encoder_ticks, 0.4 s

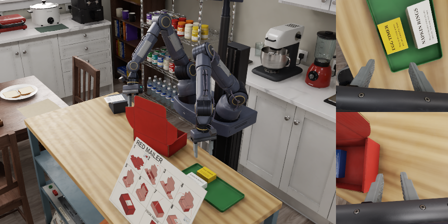R joints -9 21 -17 111 25 32 -44, 486 -172 133, 33 41 -85, 32 -89 -31, 30. L joints -34 50 -76 97 33 52 22, 471 363 105, 5 13 -99, 92 -39 0, 62. Torso joints 560. Base. Camera 1497 1282 1075, -58 -66 -48, -76 65 2
1941,2292,1857,3311,2338,2412,1546,30,1658,2614,1183,3156,2419,2639,2301,62,560,0,0,2048

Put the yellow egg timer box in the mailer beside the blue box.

1942,2292,1858,3313,2339,2411,1544,30,1762,2693,1163,3043,2477,2716,2512,62,561,0,0,2048
